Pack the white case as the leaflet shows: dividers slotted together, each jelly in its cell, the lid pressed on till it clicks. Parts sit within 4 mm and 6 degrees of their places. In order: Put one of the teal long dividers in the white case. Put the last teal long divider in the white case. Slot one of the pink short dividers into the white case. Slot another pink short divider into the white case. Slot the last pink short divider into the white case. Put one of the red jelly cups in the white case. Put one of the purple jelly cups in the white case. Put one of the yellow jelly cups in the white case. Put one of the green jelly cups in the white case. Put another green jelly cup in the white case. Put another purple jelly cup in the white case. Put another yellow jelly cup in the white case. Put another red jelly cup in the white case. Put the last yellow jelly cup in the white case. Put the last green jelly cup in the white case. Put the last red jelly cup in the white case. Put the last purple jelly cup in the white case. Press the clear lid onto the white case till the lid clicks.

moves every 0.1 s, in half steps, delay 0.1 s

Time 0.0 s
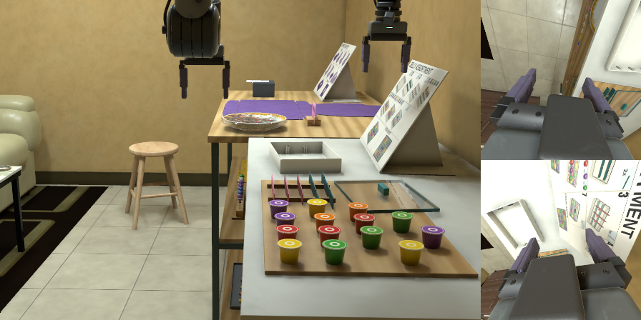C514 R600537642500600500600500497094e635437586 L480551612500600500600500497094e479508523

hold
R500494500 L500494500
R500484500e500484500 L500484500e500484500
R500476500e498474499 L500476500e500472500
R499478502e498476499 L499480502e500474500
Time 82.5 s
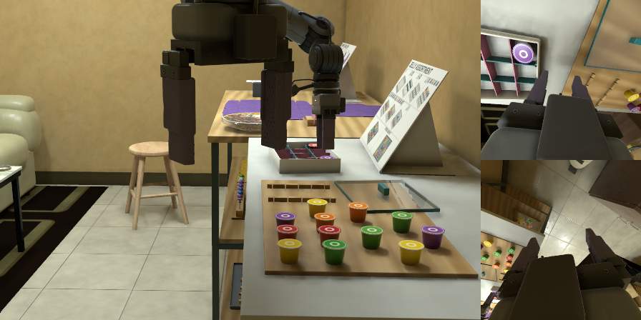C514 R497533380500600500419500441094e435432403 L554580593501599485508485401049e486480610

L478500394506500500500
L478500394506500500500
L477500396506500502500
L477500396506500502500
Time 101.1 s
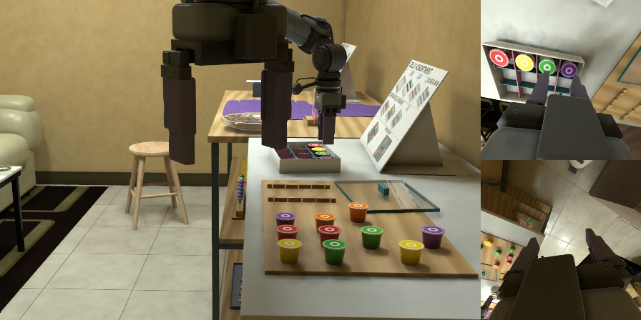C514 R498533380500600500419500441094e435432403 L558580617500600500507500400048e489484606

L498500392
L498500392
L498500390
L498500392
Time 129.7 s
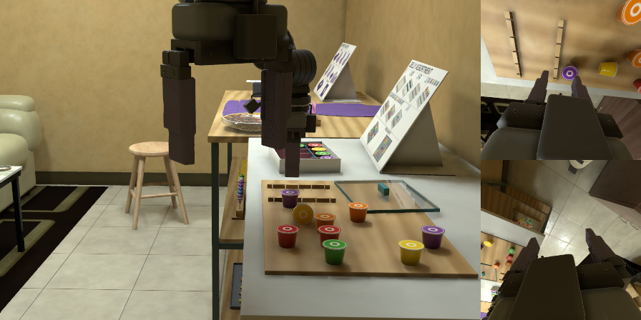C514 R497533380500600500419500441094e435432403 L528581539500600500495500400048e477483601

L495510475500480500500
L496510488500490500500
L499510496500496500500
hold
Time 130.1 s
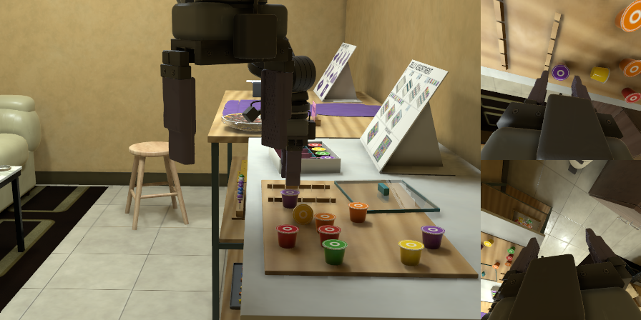C514 R497533380500600500419500441094e435432403 L527584535500600500507500400048e478485597

hold
hold
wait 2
L499518502
L499532502
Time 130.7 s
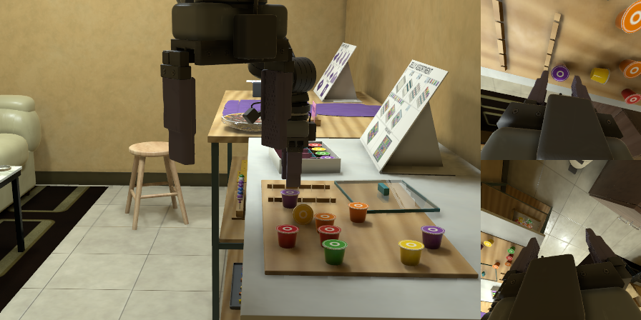C514 R498533380500600500419500441094e435432403 L527584534500600500508500400048e478486596

L500532500
L500526500
L500514500
hold
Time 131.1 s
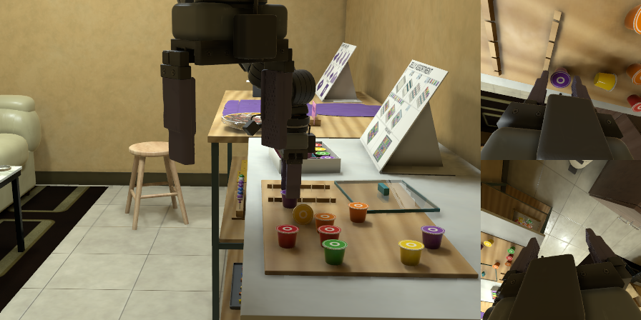C514 R498533380500600500419500441094e435432403 L527590535500600500508500400048e479488594

hold
L500500500500500500490
hold
hold
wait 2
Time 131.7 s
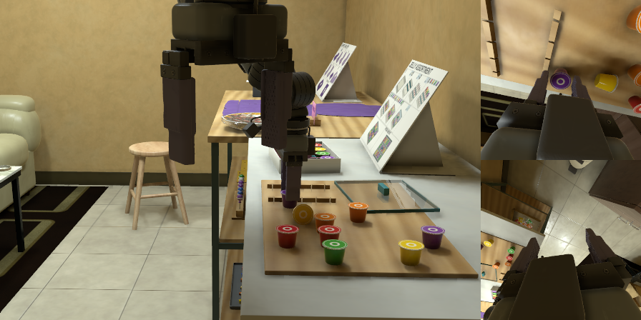C514 R498533380500600500419500441094e435432403 L527591535500600500508500400045e479488594

hold
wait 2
L500472500
L501444504
L504436527
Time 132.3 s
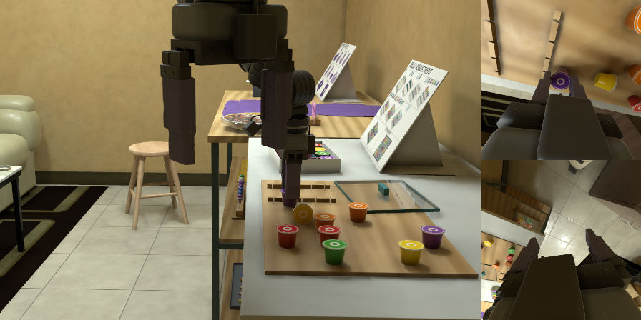C514 R497533380500600500419500441094e435432403 L527591535500600500508500400039e479487595

L508442551
L514466578e440464497
L517490596e451472495
L518500605e472480501
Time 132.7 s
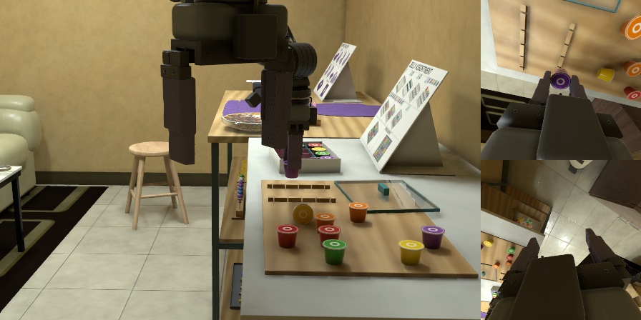C514 R497533380500600500419500441094e435432403 L529577545500600500508500400039e468480597

L518500607e489484513
L518500605e501486517
L519500603e506490519
L519500603
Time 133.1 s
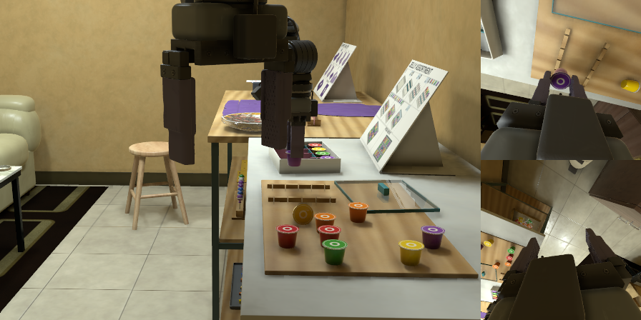C514 R497533380500600500419500441094e435432403 L533577569500600500508500400039e465476599

L518500605
L519500603
L519500603
L519500603
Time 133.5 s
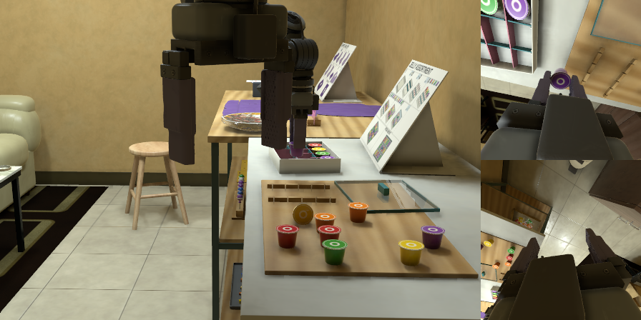C514 R498533380500600500419500441094e435432403 L537577592500600500508500400039e468473606

L519500603
L519498603e524498516
L519498603e525502513
L516502600
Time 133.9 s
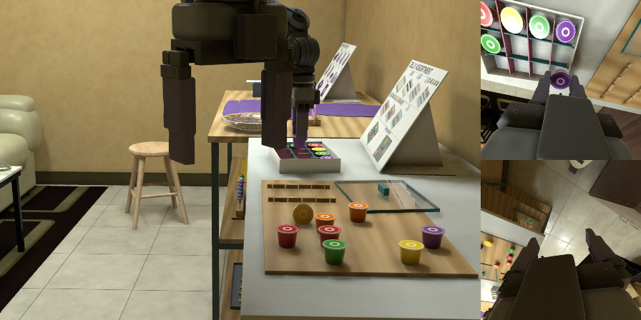C514 R498533380500600500419500441094e435432403 L540577613500600500508500400039e474471612

L518502599
L516504581
L509510556
L504514527
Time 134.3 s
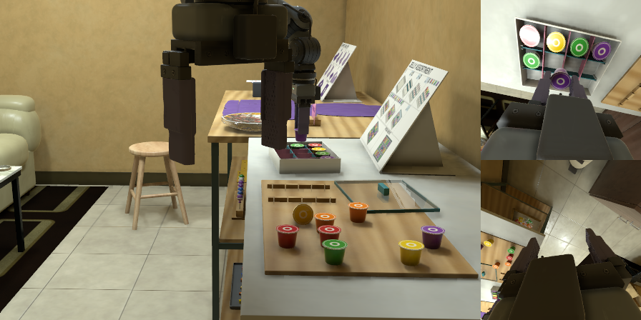C514 R498533380500600500419500441094e435432403 L544577635500600500508500400039e483470618

L501514509
L500510500
L501506498
hold
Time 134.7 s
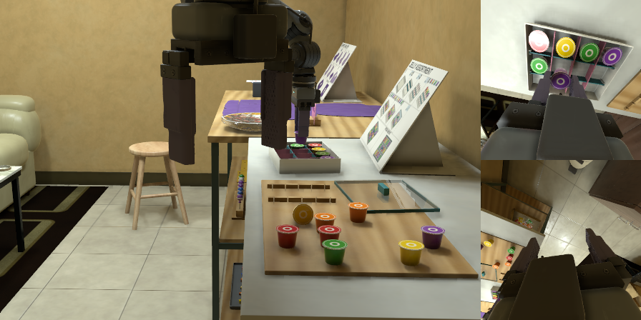C514 R497533380500600500419500441094e435432403 L545580640500600500508500400039e486470619

hold
hold
L498516499
L498534499
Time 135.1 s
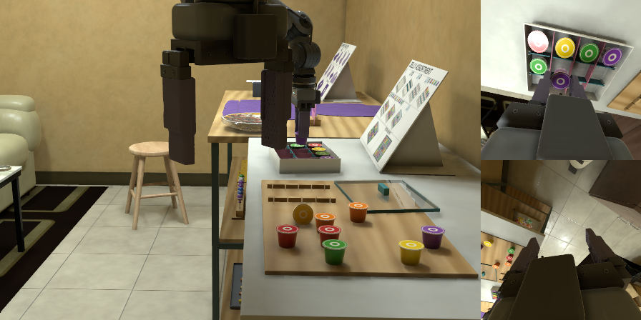C514 R498533380500600500419500441094e435432403 L545581640500600500508500400039e486471619

L500542500
L500538500
L500530500
L500520500
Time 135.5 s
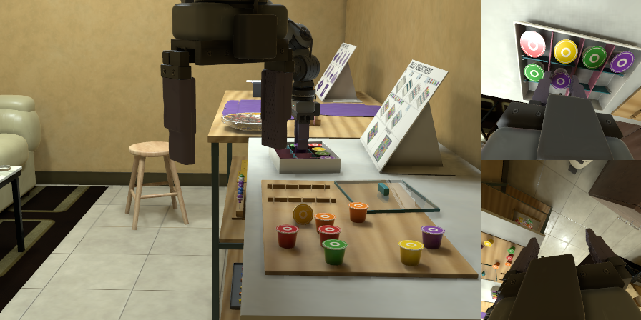C514 R498533380500600500419500441094e435432403 L545590640500600500508500400039e490474617

L500510500
hold
hold
hold
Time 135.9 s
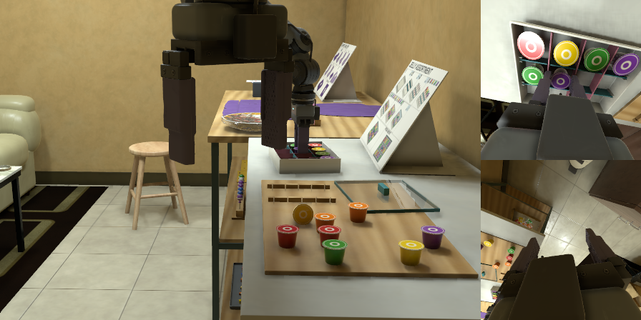C514 R498533380500600500419500441094e435432403 L545592640500600500508500400039e491475616

L500502500500500500503
hold
hold
hold
